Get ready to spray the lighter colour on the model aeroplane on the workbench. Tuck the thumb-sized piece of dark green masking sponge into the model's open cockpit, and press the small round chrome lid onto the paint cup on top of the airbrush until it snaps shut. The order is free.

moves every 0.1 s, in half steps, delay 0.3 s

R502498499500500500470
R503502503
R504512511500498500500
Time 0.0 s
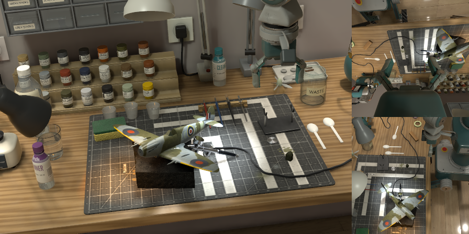C532 R539633487500600501400500493070

R505526526
R506542540500496500500
R509556552500494500500
R510568560500492500500
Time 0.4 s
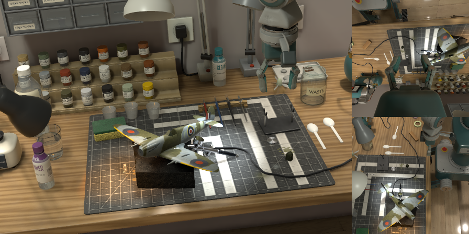C532 R539636490500600501400500492039

R510572567501492502500
R510574569501492502500
R510574569500492500500
R510574569502492499500
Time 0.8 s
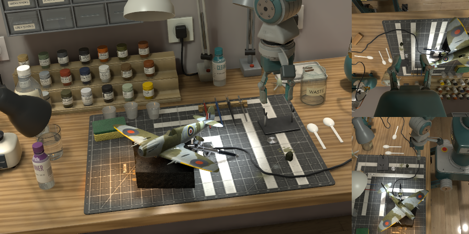C532 R540651503500600500401500487040

R510572569502494499500
R511570571501494502500
R510564567501494502500
R509554559
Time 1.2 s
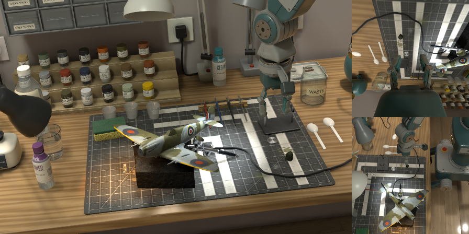C532 R542668519500600500402500481040

R508540544502496499500
R507526530
R504512516
hold
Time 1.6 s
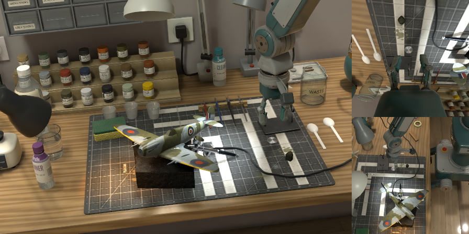C532 R544681532500600499402500478040

hold
hold
hold
hold
R501494497
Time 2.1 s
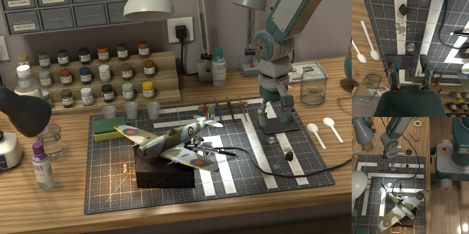C532 R544683534500600500403500477040

hold
R503494497
hold
R502496499
R502498499
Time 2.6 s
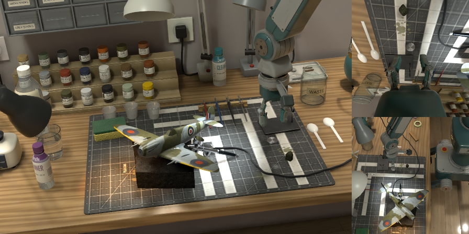C532 R544682534500600500403500477040

R502508499
R502518499
R502530499
R500538500
R502534499
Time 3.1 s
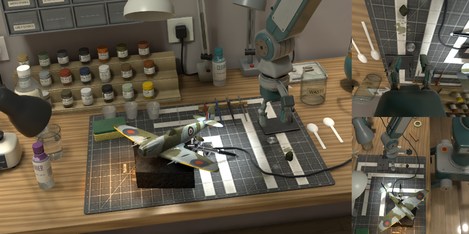C532 R544684534500600500403500478040

R502526499
R502520499
R502514499
R502506499
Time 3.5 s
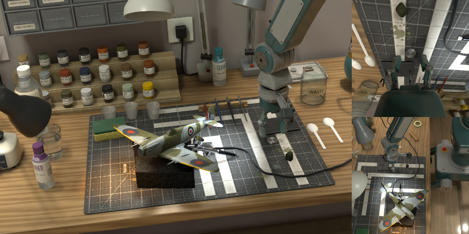C532 R544692534500600500403500478040

hold
hold
R501496497500500500460
hold
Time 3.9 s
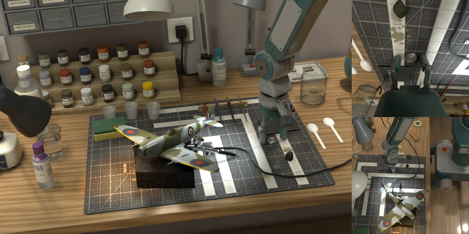C532 R544695534500600500403500477040

hold
hold
R502498499
hold
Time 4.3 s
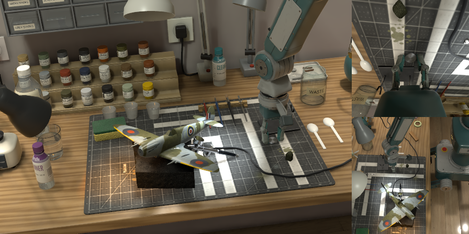C532 R544695534500600500403500477025

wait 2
R499486496
R497472491
R492452484
R486436480501500502500
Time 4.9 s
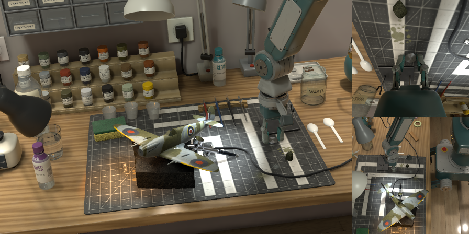C532 R544694534500600500403500478025

R473422474500498504500
R460420468497498510500
R438432465495496517500
R419452466496494525500
